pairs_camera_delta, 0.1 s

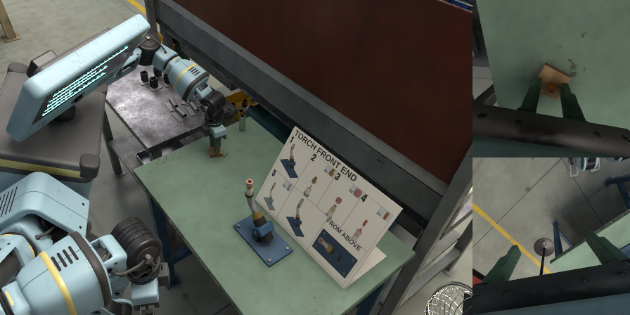R -176 300 849, 0 72 69, -17 -68 71, 110. L -82 -41 1574, 0 73 68, 47 60 -65, 32. Base. Camera 1090, 0 -72 -69

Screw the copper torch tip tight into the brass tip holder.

L: position x=+0 y=+0 z=+0 grip=-32 | base forward=+0 left=+0 turn_left=+0.0
